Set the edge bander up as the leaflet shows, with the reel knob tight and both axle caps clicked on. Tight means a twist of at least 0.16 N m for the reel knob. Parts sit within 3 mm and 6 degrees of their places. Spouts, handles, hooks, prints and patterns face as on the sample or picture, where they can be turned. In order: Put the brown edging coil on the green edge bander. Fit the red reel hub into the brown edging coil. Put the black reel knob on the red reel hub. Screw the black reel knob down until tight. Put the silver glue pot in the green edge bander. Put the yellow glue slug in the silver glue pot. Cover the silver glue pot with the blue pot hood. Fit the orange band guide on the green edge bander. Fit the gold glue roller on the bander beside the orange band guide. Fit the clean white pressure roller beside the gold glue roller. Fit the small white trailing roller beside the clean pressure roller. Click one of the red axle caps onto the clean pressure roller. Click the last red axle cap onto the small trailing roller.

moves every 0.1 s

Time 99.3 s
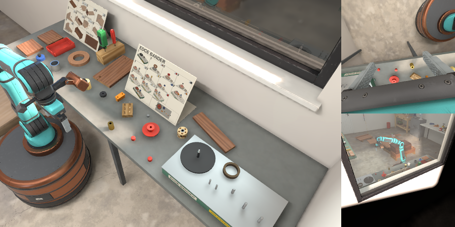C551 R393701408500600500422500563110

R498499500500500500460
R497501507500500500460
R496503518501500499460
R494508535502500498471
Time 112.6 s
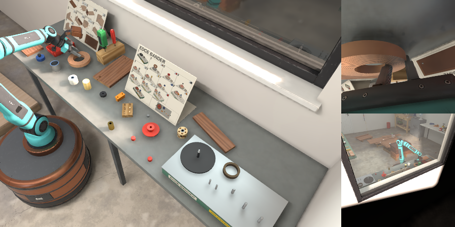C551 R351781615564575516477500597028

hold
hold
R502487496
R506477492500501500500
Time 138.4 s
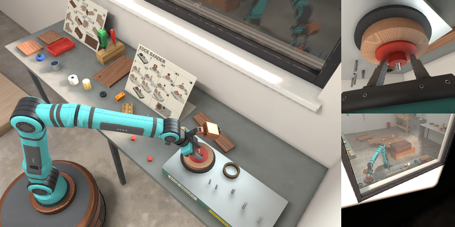C551 R538765413561579502498500600053

hold
R498498500
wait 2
R495487500
R489477501
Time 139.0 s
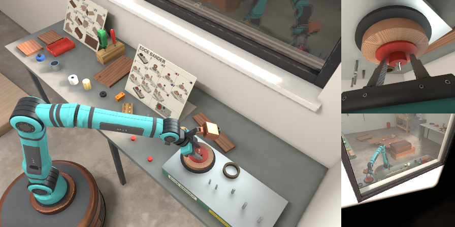C551 R538765413561579502498500600053

R473471508500499500500
R456474518500498500500
R443481528500496500500
R436487535500494500500
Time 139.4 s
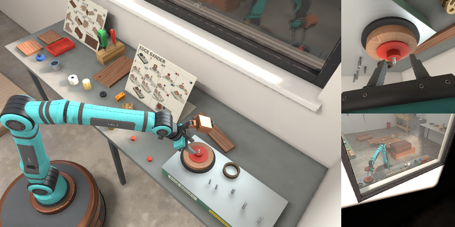C551 R527757417561579503496500600053

R435492539500493500500
R436496543500492501510
R437498545500491501500
R438499547500491501500
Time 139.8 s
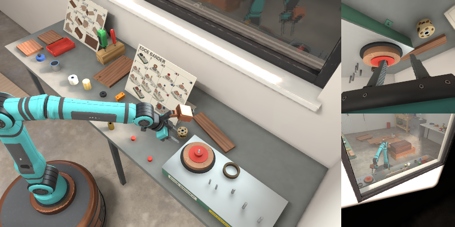C551 R508756430561579507488500599053

R439501548500490501500
R440502549500489501500
R441504550500488501500
R441505552501488501500
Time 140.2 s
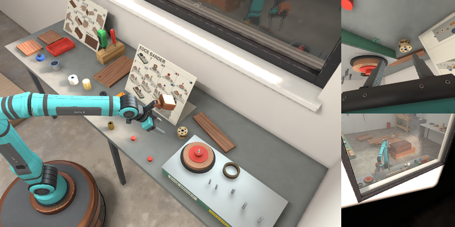C551 R490756445559579513477501597063

R441506552501488501500
R442506553501487501500
R442507553500486501500
R443508553500486501500
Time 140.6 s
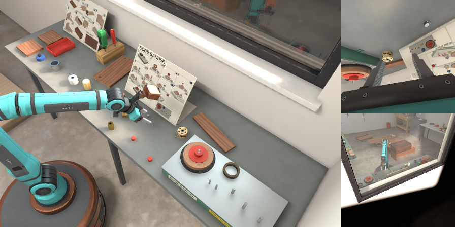C551 R472759462557580521465500593063

R443510553500485500500
R443510553501485500500
R443511553501484500500
R443511553501484500500
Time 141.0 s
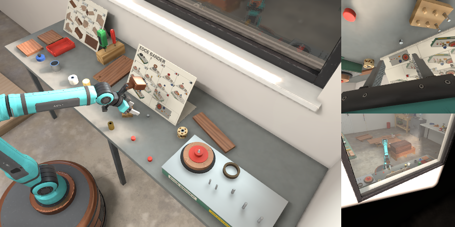C551 R457762476553580528452501588063

R443511553501484500500
R443512553501483500500
R442512552501483501500
R442514552501483501500
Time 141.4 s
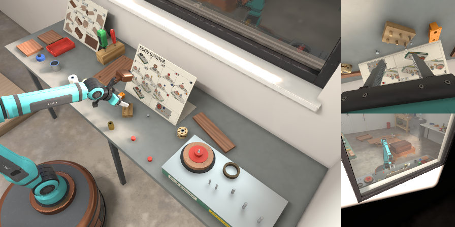C551 R438766495547579538436501577063

R441514552501483501500
R441514551501483500500
R441514549501483500500
R443514547501483500500
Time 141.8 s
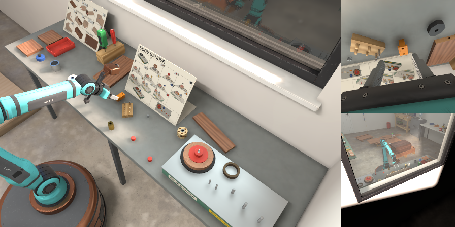C551 R422770509541579545425501566063

R448514543501484501500
R454513537501486501500
R463512529501489501500
R472510522501492500500
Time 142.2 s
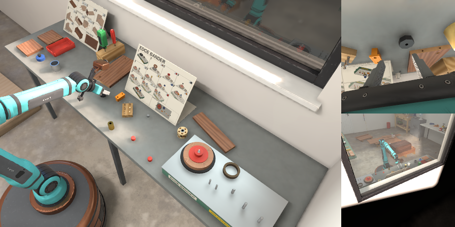C551 R405775523532579552415501552063

R483506514
hold
hold
hold
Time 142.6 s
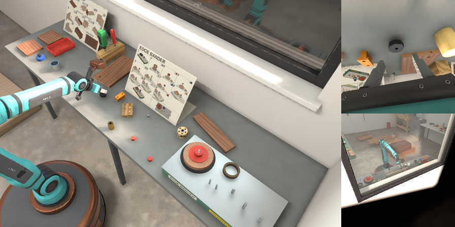C551 R401777527530579553413501549063

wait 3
R500499499
hold
R501500499
hold
R500499499
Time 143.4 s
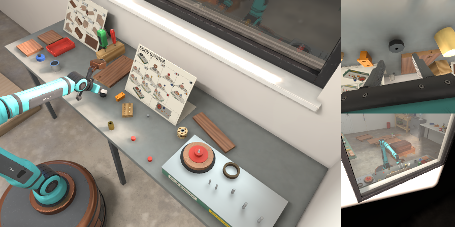C551 R401777527530579554413500549063

hold
hold
R500503500500493501500
R501507500500486501500
R501511501500480500500
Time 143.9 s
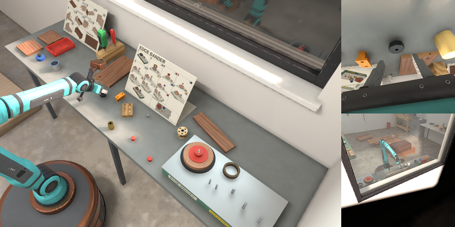C551 R401779527525579556409500542063

R501513502500477500500
R500516503500478500500
R500518505500480500500
R500520505
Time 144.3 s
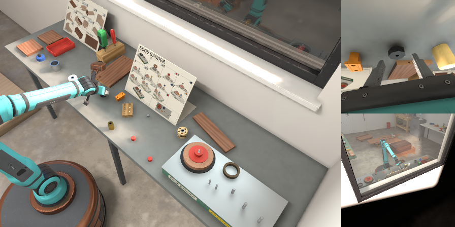C551 R402784528512579560402500520063

R500520505
R500515503500497501500
hold
hold
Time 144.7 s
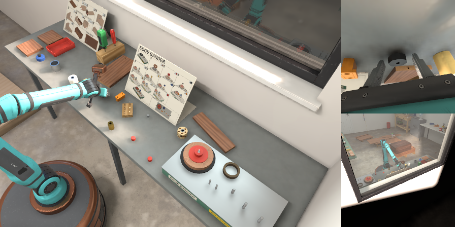C551 R402789529509579560401499516063

R500500500500500500460
R499499500500500500460
R499499500500500500460
R499499499500500500462
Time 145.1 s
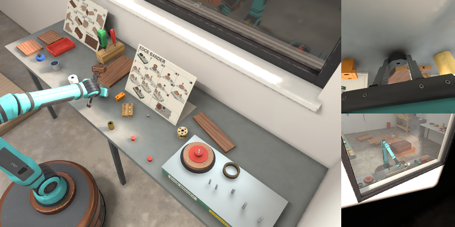C551 R402789530509579560401499516038

R500499499
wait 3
R501487498500501499500
R505476494500502499500
R517465483501506499500
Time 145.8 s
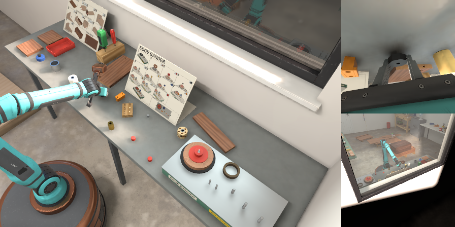C551 R402786529510579560401500516038

R530462470501511500500
R543463459501515500500
R549465453500518500500
R553468450500519499500
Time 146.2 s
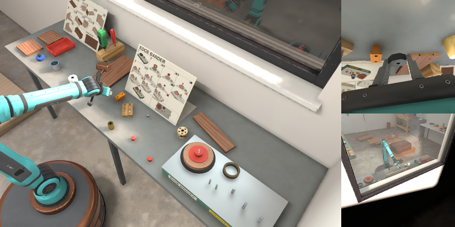C551 R411776521516579560404499527038

R554470449500520499500
R555472448500521499500
R556473448500521499500
R557475447500522499500
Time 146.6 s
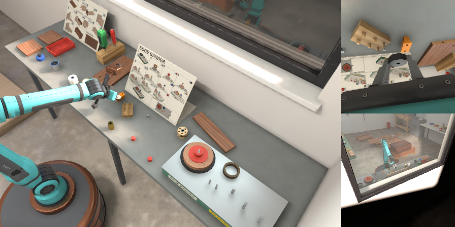C551 R430766503529578555412499548038

R557476447500522499500
R558478447500522499500
R558479447500522499500
R559481447499521499500
